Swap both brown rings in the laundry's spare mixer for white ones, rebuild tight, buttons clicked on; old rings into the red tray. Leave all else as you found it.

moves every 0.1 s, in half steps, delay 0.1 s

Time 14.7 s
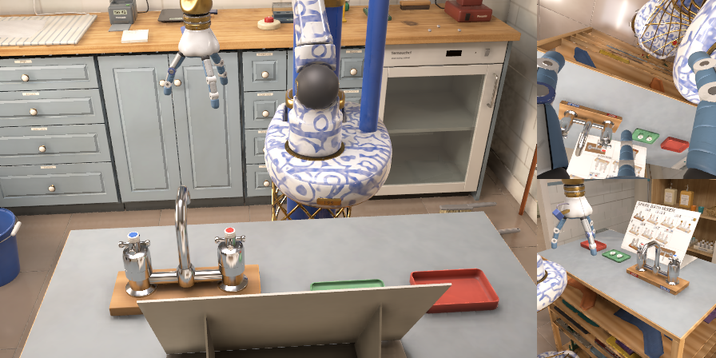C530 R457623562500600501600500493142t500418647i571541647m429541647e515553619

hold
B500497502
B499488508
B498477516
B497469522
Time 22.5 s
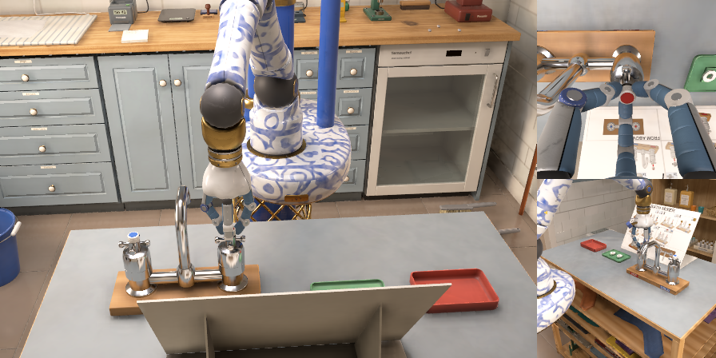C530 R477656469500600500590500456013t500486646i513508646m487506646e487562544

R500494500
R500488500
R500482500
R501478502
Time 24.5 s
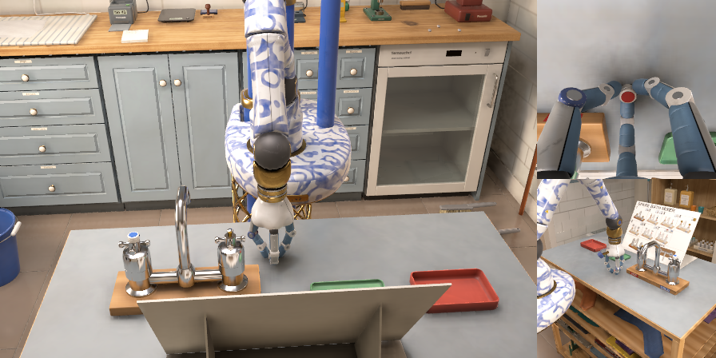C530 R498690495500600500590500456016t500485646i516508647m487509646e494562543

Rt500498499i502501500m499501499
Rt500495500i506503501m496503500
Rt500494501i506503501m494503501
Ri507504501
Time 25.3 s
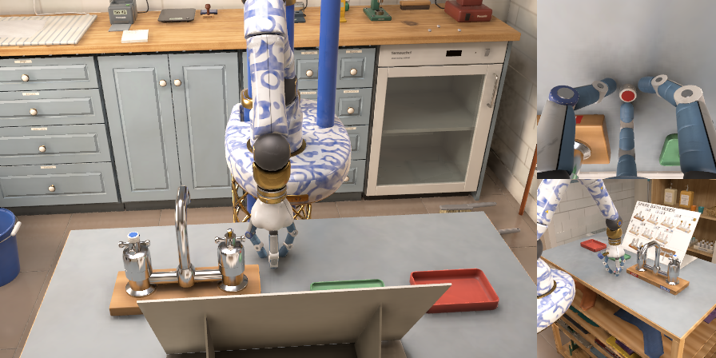C530 R497691495500600500590500456031t500478646i521512646m480512647e494562543

hold
Ri501501501
R500500500t500494500i503503500m497501500
R500488500t500487500i509506500m492504500
R500474500t500481499i515510500m488507500
R500452500t500484500i514508500m485509500
R499434498t500488500i511506500m486508500
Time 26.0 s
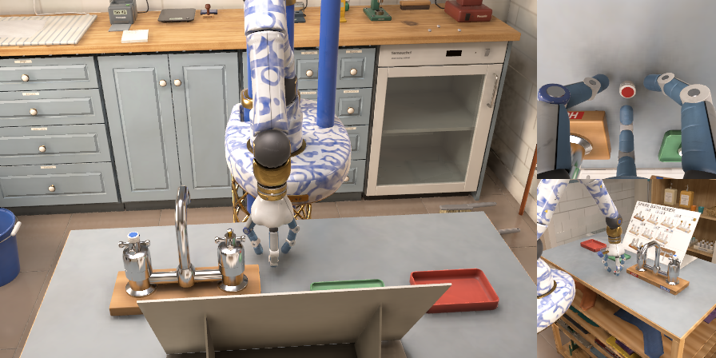C530 R497688495500600500590500456050t500465647i529517647m474515646e494560545

R495422494t500495500
R488416488i503501500
R482416480i501500500
R476420472
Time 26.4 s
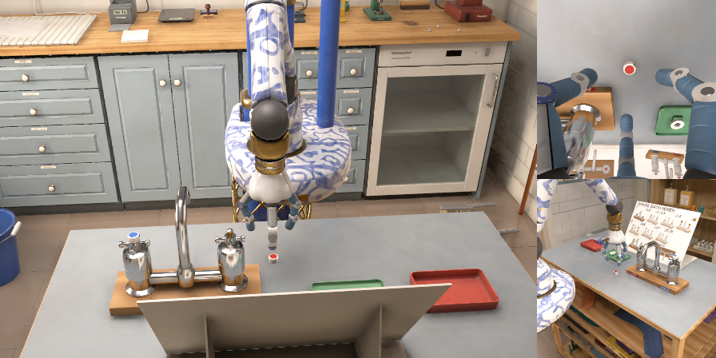C530 R496671493500600499590500456075t500454646i540523647m461523647e495554555

R469428462
R461436454
R452450445500502500500
R450462440
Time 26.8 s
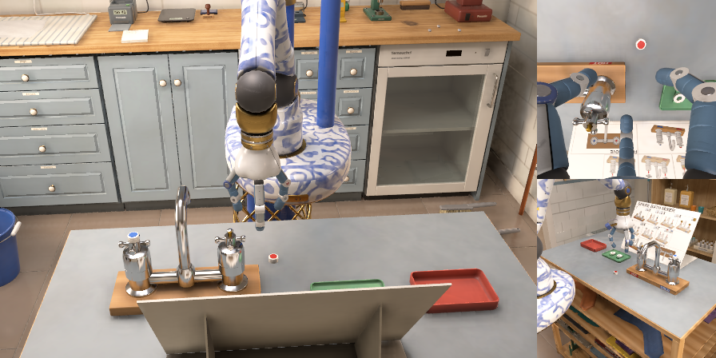C530 R489655486500600500590500456076t500454646i540523647m460523646e493553557

R451478443
R459494451
R471508467
R485518483
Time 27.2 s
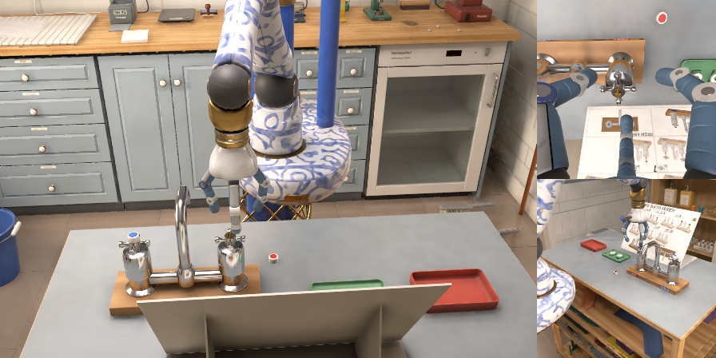C530 R480650475500600500589500455076t500454646i540523647m460523646e489558549

R494530492
R499540498t500503500i497499500m502499500
R500538500t500508500i493496500m507496500
R498528501t500512500i490494500m510494500
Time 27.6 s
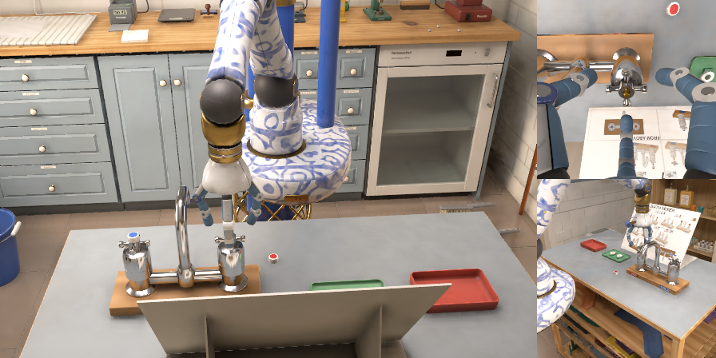C530 R477656471500600500589500455075t500455646i540523647m460523646e487561545

R498514501t500512500i490494500m510494500
Rt500512500i489494500m499500500
Rt500512500i489494500
Rt500512500i489494500
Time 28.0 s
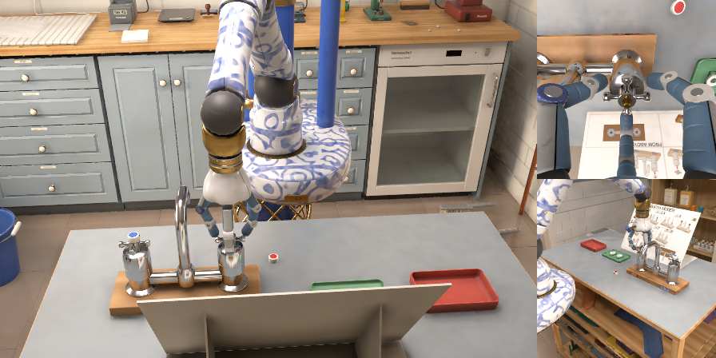C530 R477660471500600500589500455056t500467646i530517647m466520647e487562544

Rm501499500
Rt500500499i497498498m507496499
Rt500503497i493496495m514492497
R501500497t500508495i487493492m521488494
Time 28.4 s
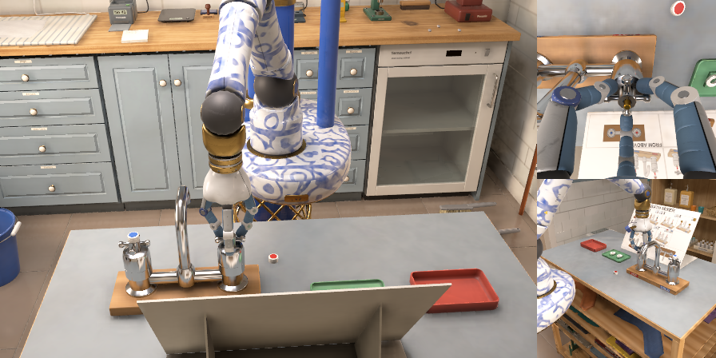C530 R477660471500600500589500455040t500479646i519511647m464521647e487562544

Rt500509495i488493493m521488493
Rt500509496i489493494m521488492
R499498503i489495495
R498498501t500507498
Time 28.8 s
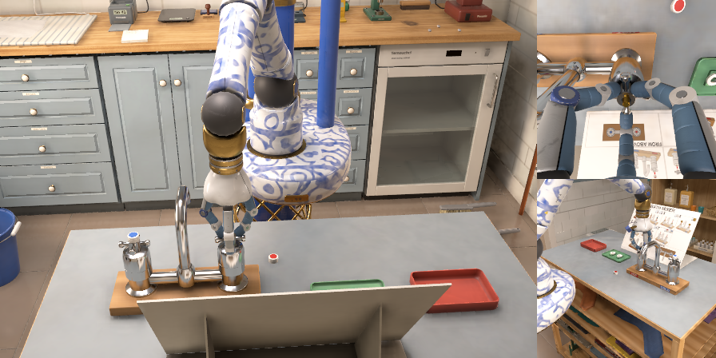C530 R477660470500600499589500455029t500484643i513507642m469518646e487562544

Rm520489493
Ri488495494
hold
hold
R498484501
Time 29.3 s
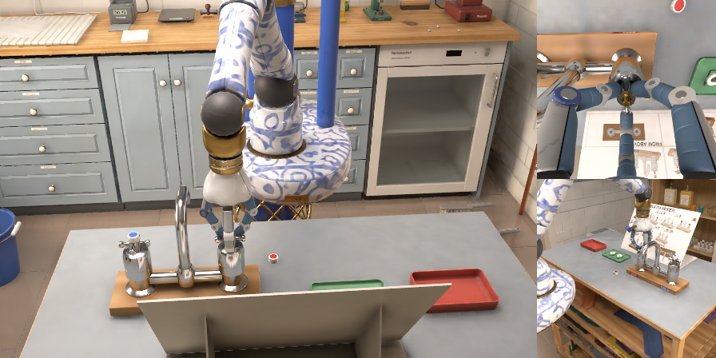C530 R477660470500600500589500455028t500484644i514507643m469518646e487562544

R498468501
R499454503t500505498i490497496m516490495
R502448504t500504499i492499497m514491496
R507460510t500503498m513492496
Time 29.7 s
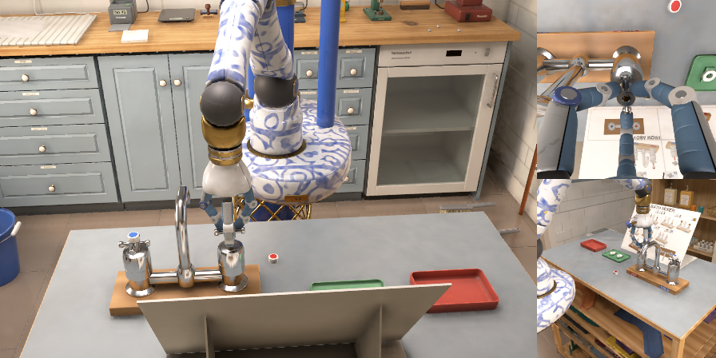C530 R477656470500600500589500455028t500484644i514506643m470518646e488561546

R516478515t500504498
R533502529t500505497m514492495
R547522544t500507497i490498495m516491494
R559536556t500508496i488497494m518490493
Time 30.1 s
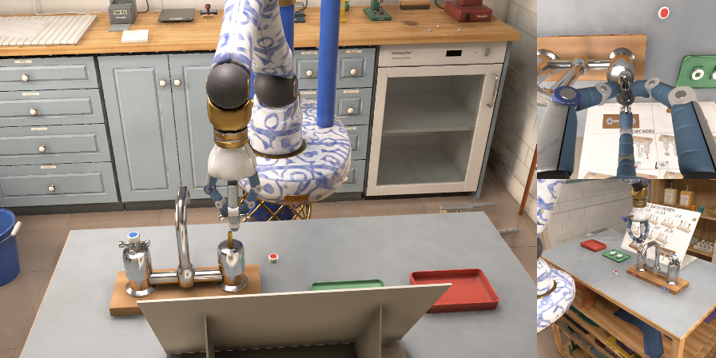C530 R481650474500600499589500455029t500483644i514506643m469517646e490557550

R563548559i487497493m519489493
R563556559t500508496i487497494
R560558558
R560562558
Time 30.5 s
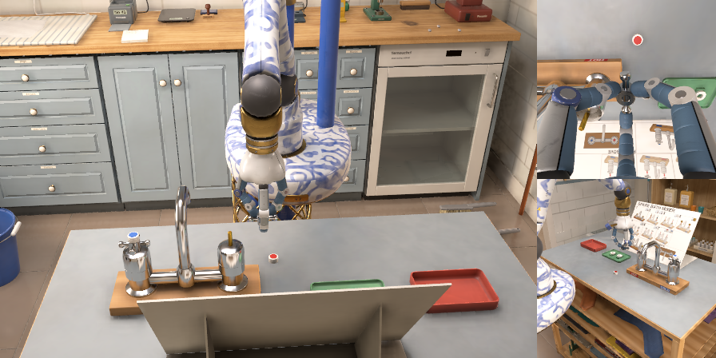C530 R493658485500600499589500455028t500484644i514506643m469517646e495554556

R559564554
R555568551
R551572547
R537570536
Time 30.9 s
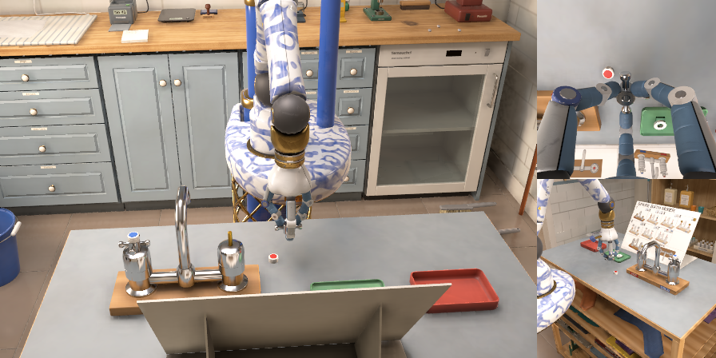C530 R507674499500600499589500455028t500484644i514506643m469517646e499554556

R524562522
R511546510
R504528505t500506497i490498495m514492495
R499512503t500502499i497499499m505497499
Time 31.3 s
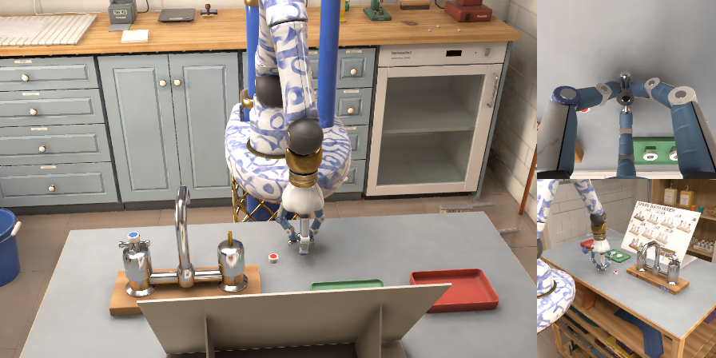C530 R513688504500600500589500455028t500484644i514506643m469517646e501558549

R498504501t500499500i501500500m499500500
Rt500498500i501501500m499500500
Rt500498500i502501500m499501500
Rt500497500i502501500m499501500
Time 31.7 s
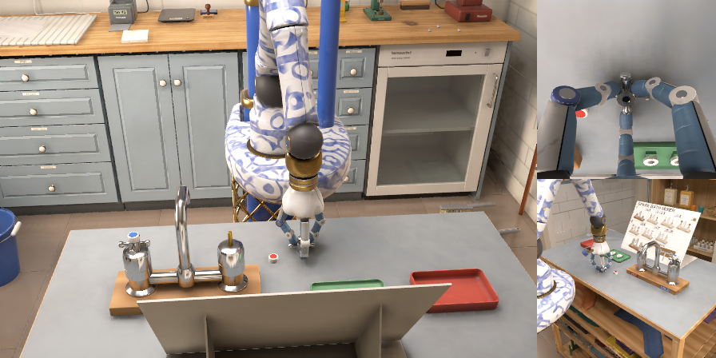C530 R513690504500600500589500455032t500482644i515507643m467518647e502558547

Rt500491501i507505501m496503500
Rt500483502i516510502m490506500
Rt500481502i518511503m490506500
Rt500486502i514509502m494504500
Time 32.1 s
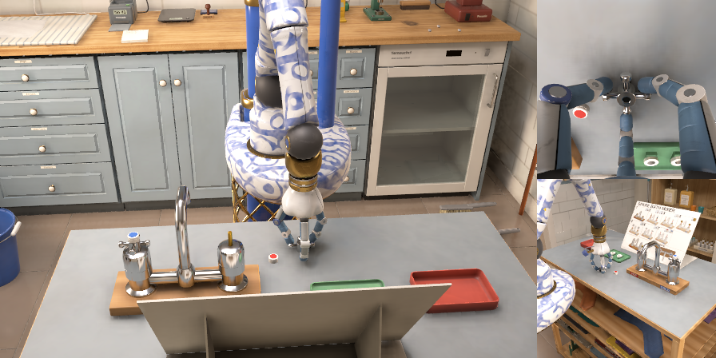C530 R513690504500600500589500455053t500470645i525513645m461522647e502558547

Rm499501500
Rm502499500
Rt500498500m503498500
Rt500499500m504498500
Ri501501500m504498500
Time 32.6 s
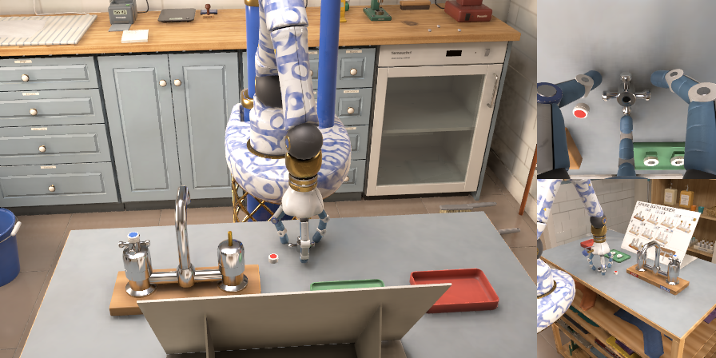C530 R513690504500600500589500455069t500459647i535520646m459524647e502558547

Rm504498500
hold
hold
hold
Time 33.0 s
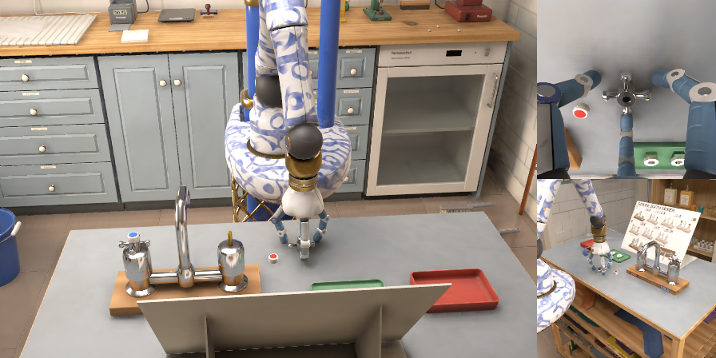C530 R513690504500600500589500455067t500459647i536521646m464521647e502558547

hold
R499502498
hold
R500500500
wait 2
R500482500
